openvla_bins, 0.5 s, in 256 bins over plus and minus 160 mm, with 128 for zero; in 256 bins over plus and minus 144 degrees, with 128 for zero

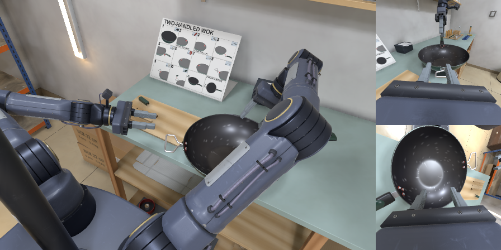R 208 -18 843, -47 63 61, -87 -47 -18, 60. L -119 -13 874, 98 12 13, -1 74 -68, 36. Base. Camera 746, 0 -74 -67

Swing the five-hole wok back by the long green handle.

167 130 129 136 120 105 140 109 87 197 139 117 148 84 128 128 128
